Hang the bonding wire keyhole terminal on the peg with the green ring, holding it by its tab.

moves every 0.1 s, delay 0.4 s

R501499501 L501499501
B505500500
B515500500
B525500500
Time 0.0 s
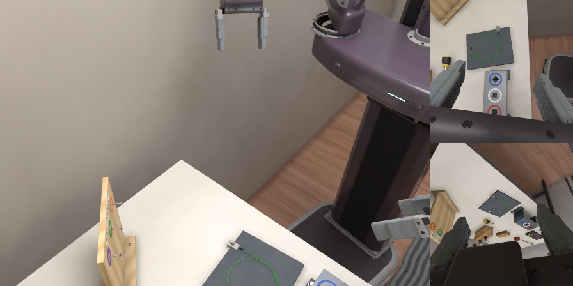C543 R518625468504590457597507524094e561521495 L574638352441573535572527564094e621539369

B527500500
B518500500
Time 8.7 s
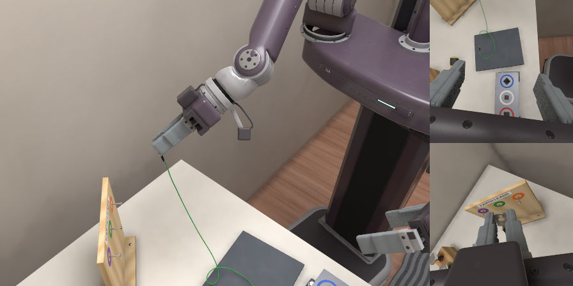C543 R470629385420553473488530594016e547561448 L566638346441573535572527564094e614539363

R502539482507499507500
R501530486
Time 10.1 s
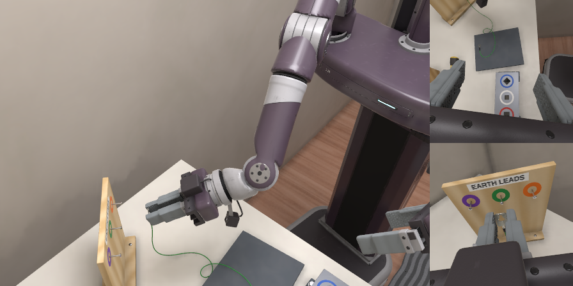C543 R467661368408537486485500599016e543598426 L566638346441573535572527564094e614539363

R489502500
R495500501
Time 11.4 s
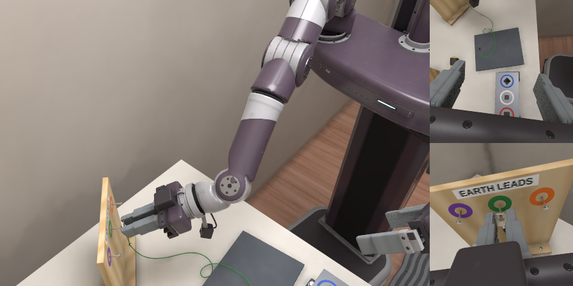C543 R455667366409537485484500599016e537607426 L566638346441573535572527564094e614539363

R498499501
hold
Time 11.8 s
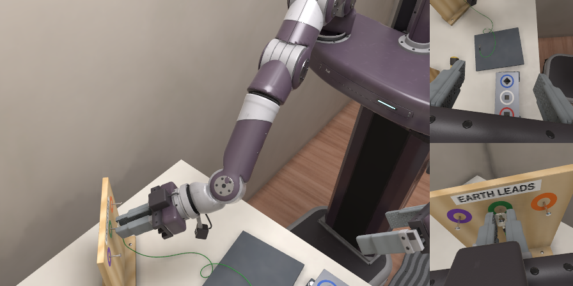C543 R453667366409538485484500599016e535609426 L566638346441573535572527564094e614539363

hold
R500500502
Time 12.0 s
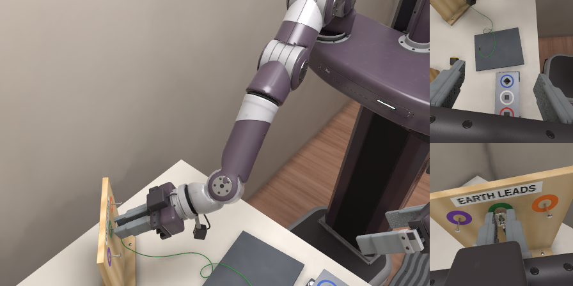C543 R452667366409537485484500599016e535609426 L566638346441573535572527564094e614539363

R500502502
R500503502e501509501
R500503502
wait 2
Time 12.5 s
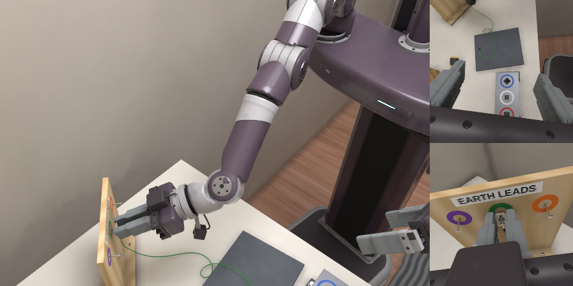C543 R452667366409537485484500599016e535609426 L566638346441573535572527564094e614539363

R501499501
hold
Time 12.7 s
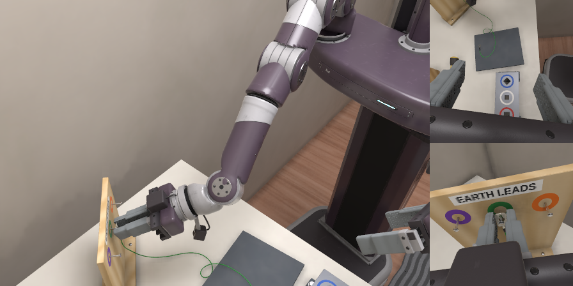C543 R452668366409538485484500599016e535611426 L566638346441573535572527564094e614539363

hold
R500499502500500500524
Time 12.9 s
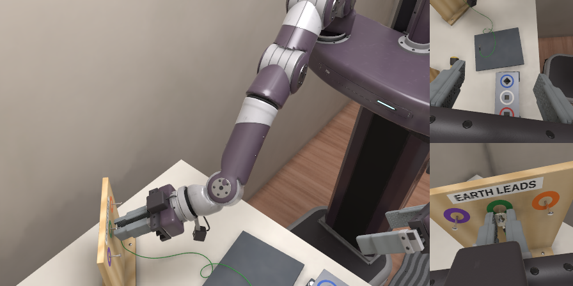C543 R452669366409537485484500599016e535611426 L566638346441573535572527564094e614539363

hold
hold
hold
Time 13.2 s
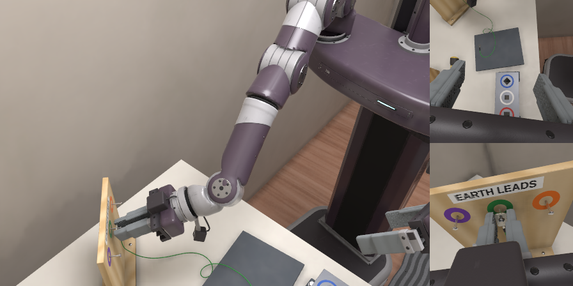C543 R452669366409537485484500599016e535611426 L566638346441573535572527564094e614539363

R502498502
R507498503
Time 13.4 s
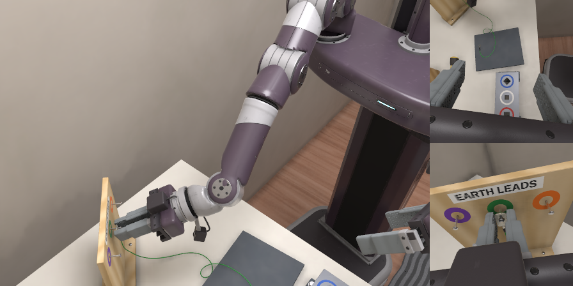C543 R452669366409538485484500599038e535611426 L566638346441573535572527564094e614539363

R515497504
R524496505
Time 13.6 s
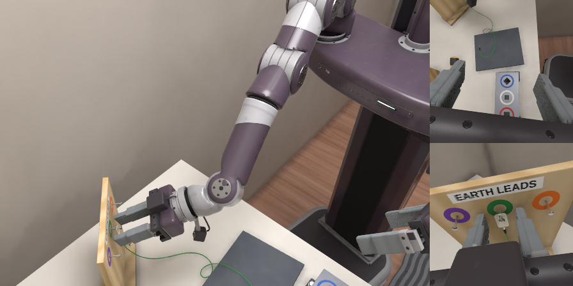C543 R452669366409538485484500599040e535612426 L566638346441573535572527564094e614539363

R532494506
R537491507
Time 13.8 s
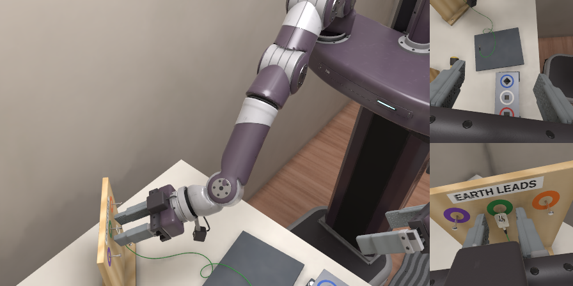C543 R453669366409537485484500599040e536611426 L566638346441573535572527564094e614539363

R539488508
R534487508
